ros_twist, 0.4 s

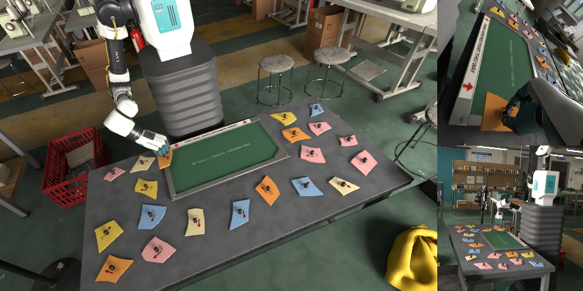R 309 -191 67, 1 0 -100, 39 92 0, 1, tips 15 36 124, 16 59 125, 6 44 65, -10 41 59, -22 41 53. Base. Camera 998 -103 737, -68 15 -72, 34 93 -13

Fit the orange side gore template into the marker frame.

twist: {linear: {x: -0.027, y: 0.071, z: -0.053}, angular: {x: 0.00, y: -0.01, z: 0.02}}
gripper: {position: 0.000}
thumb: {thumb_x: 0.000, thumb_y: 0.000, thumb_z: 0.000}
index: {index_x: 0.000, index_y: 0.000, index_z: 0.000}
middle: {middle_x: 0.000, middle_y: 0.000, middle_z: 0.000}
ring: {ring_x: 0.000, ring_y: 0.000, ring_z: 0.000}
little: {little_x: 0.000, little_y: 0.000, little_z: 0.000}
cmd_vel: {linear: {x: 0.000, y: 0.000}, angular: {z: 0.000}}
